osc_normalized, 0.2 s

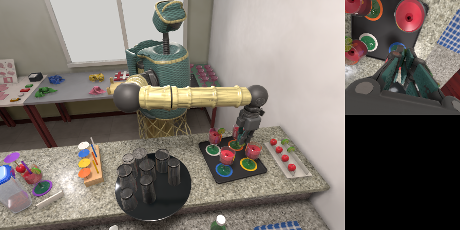R 753 -55 1317, 0 0 -100, 93 -37 0, 6. Base. Camera 1094 -667 1954, -66 44 -61, 57 82 -2

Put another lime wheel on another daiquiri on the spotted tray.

[-0.064, -0.117, -0.051, 0.001, -0.001, 0.006, 1.00, 0.000, 0.000, 0.000]
